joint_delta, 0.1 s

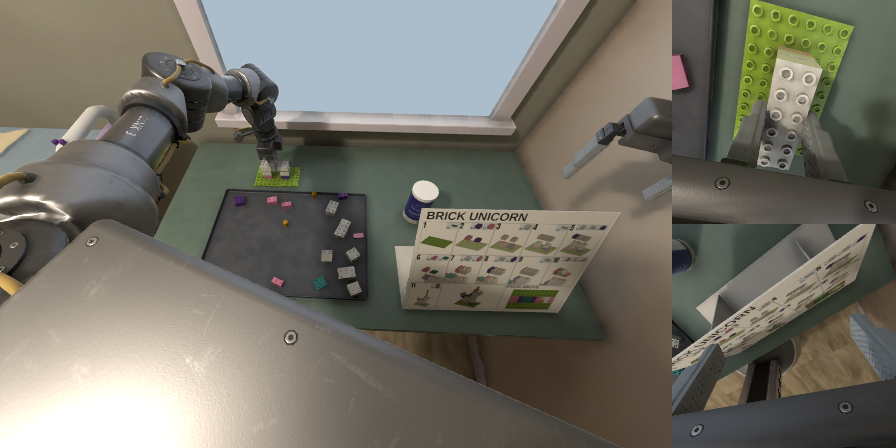R joints 130 30 -127 96 -72 32 150, 543 -287 387, 0 0 -100, 0 -100 0, 110. L joints 83 35 -119 46 -61 17 38, 614 475 66, 0 1 -100, 93 36 0, 30. Torso joints 764. Head 23 58. Camera 114 27 694, 48 20 -85, 39 -92 0

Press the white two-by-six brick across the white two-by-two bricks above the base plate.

R499499499498500500499500 L496497500495503501500494
